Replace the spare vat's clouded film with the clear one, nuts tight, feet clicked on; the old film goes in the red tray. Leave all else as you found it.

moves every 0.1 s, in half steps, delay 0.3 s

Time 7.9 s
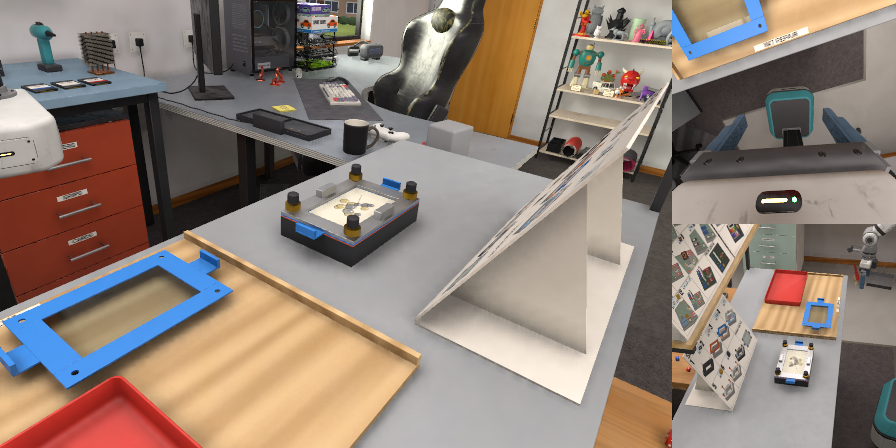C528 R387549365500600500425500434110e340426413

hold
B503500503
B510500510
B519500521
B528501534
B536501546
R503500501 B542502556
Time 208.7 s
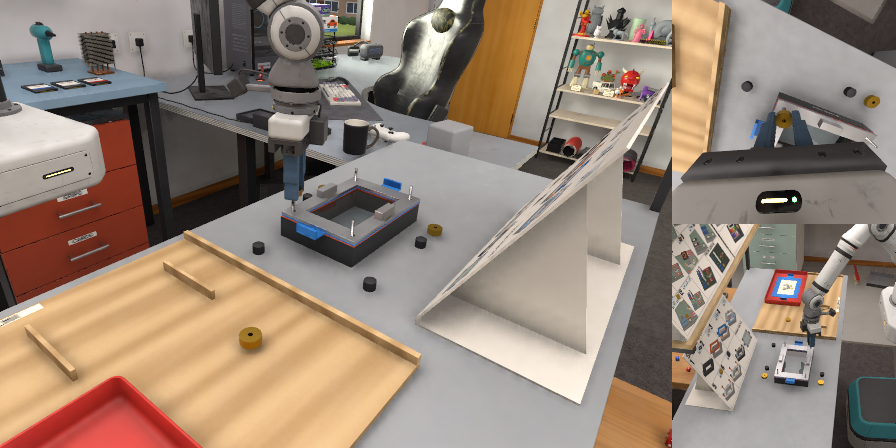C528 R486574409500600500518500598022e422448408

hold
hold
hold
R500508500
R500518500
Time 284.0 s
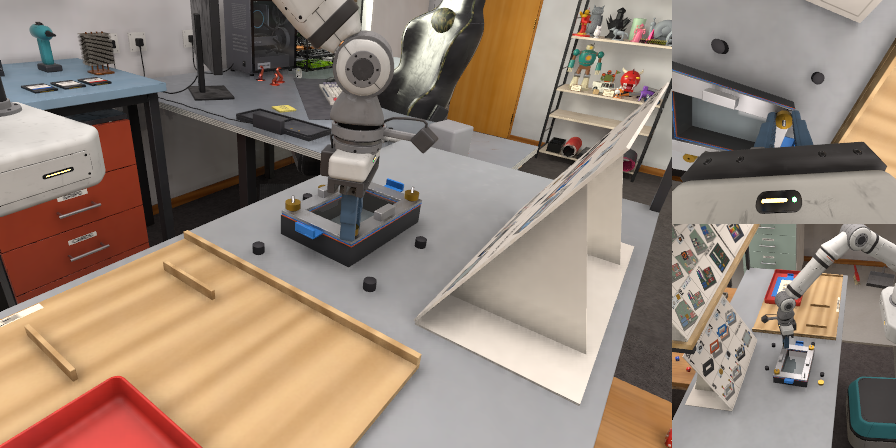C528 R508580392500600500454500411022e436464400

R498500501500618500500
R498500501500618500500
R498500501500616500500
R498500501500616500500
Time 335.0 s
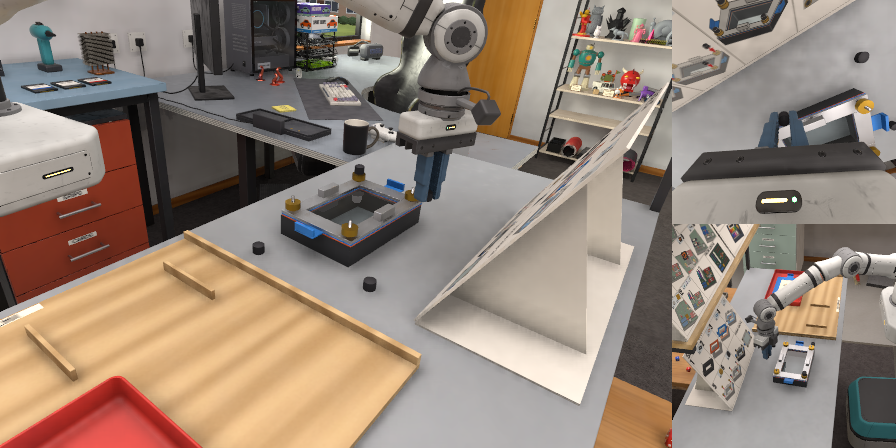C528 R537570412500600500414500450015e448485409

R495506548
R497510528
hold
R499502503
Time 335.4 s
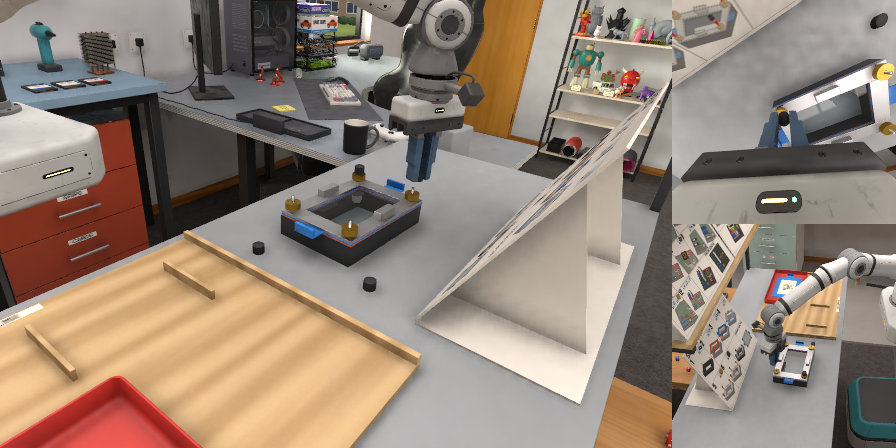C528 R536570424500600500414500450015e447484416

hold
hold
hold
hold
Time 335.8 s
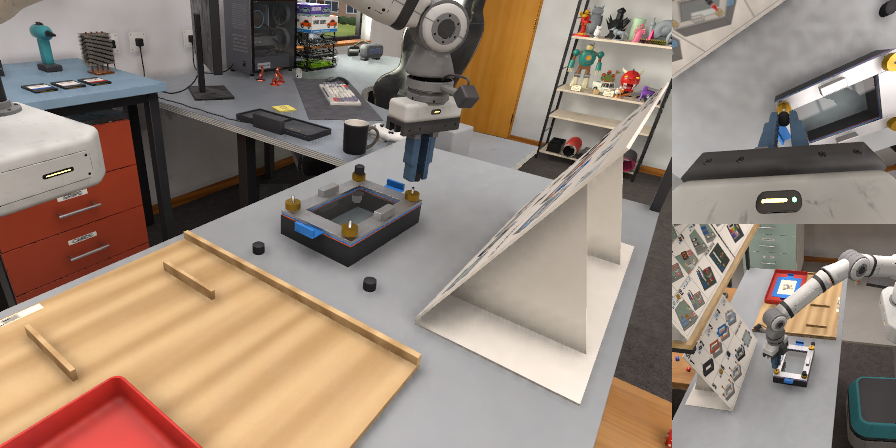C528 R536571425500600500414500450016e447485417

hold
R500512500
R500522500
R500524500
R500518500
R498512501
hold
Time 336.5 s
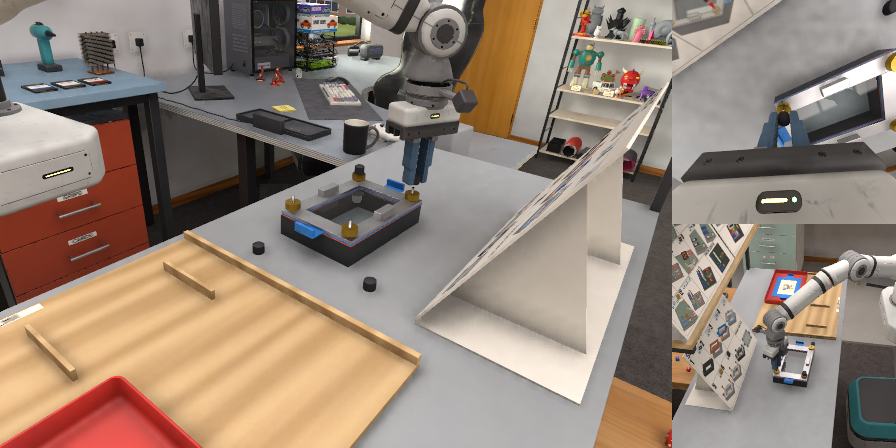C528 R536574425500600500414500450017e448486417

hold
hold
R500498500
R500500500
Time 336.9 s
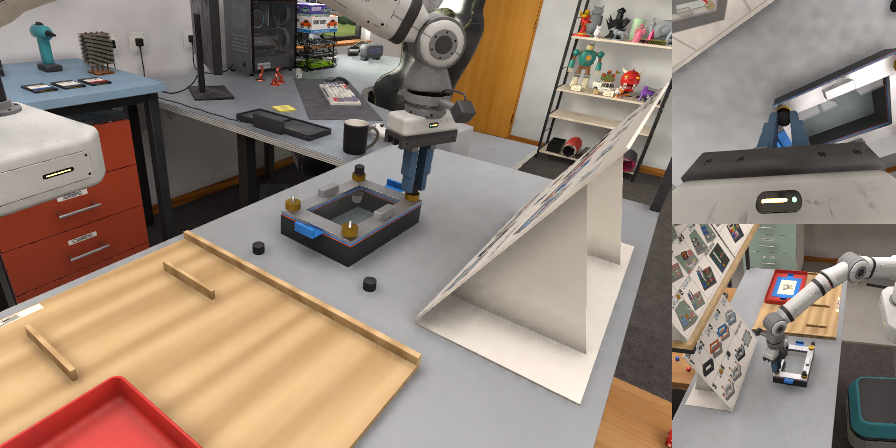C528 R536576425500600500414500450017e448487417

R500504500
R500510500
R500514500
R500518500
hold
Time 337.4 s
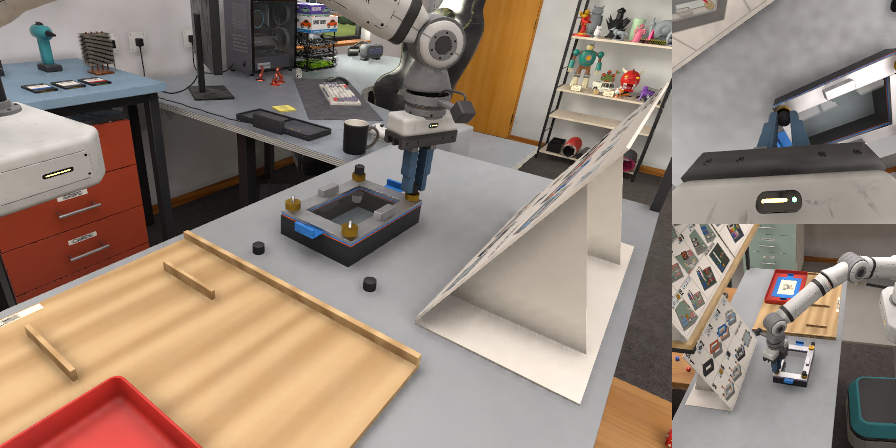C528 R536576425500600500414500450017e448487417

hold
R500516500
hold
hold
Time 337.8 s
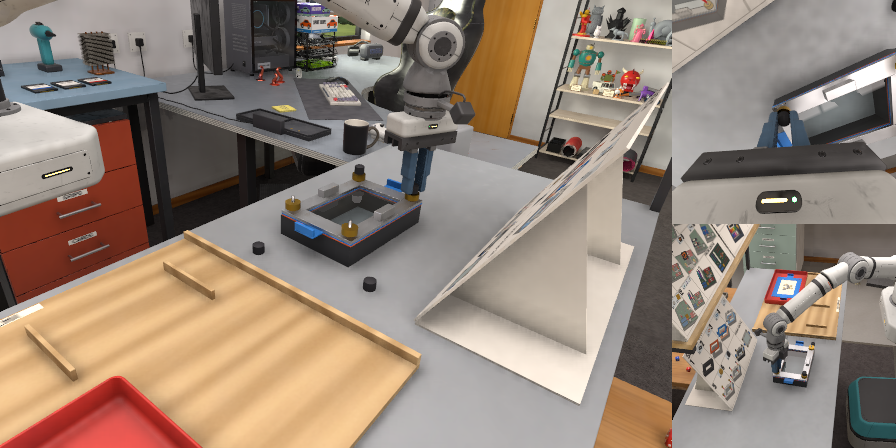C528 R536577425500600500414500450017e448488417

R500506500
R500498500
R500496500
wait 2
R500494500500500500518
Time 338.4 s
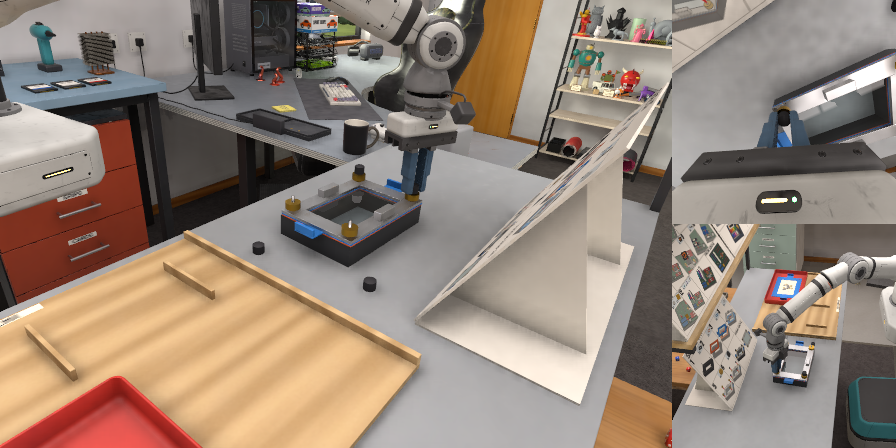C528 R536577425500600500414500450017e448487417

hold
hold
hold
hold
hold
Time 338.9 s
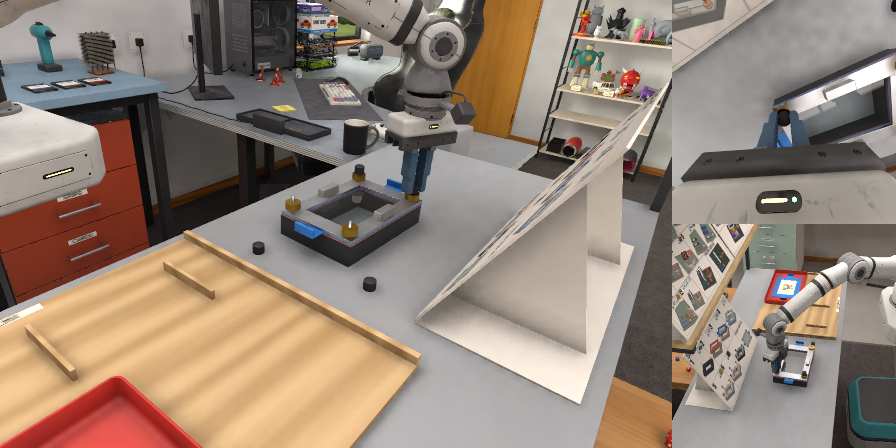C528 R536576425500600500414500450026e448487417

R497492497
R494472489
R488466470
R477476444
